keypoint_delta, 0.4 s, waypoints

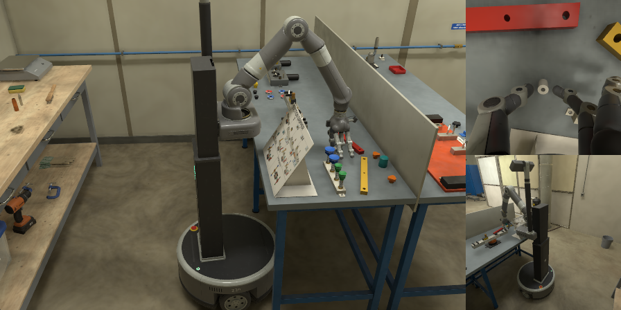R 511 1037 1808, 0 100 0, 24 0 -97, 35, tips 0 -30 176, 30 119 162, 0 28 178, -30 123 158. Base. Camera 1078, -1 51 86, 100 1 0

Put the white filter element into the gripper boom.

R499511500505501486498501515t500505500i500506494m500494500r500502498 B500500500
